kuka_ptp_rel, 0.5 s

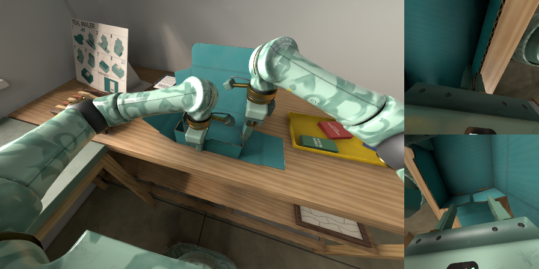R joints 96 18 -72 93 129 -132 34, 528 -54 81, 1 1 -100, 100 -6 1, 72. L joints 85 28 -74 111 122 -127 31, 464 89 15, 0 -1 -100, -100 7 0, 3. Torso joints 201. Base. Head 14 50. Camera 202 18 408, 62 15 -77, 24 -97 0

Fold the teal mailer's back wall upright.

R: PTP_REL {A1 0.01, A2 0.02, A3 -0.01, A4 0.09, A5 0.02, A6 0.01, A7 0.06}
R: GRIP(73.1)
L: PTP_REL {A1 3.53, A2 0.55, A3 -0.39, A4 0.54, A5 3.90, A6 -0.34, A7 1.07}
L: GRIP(17.8)
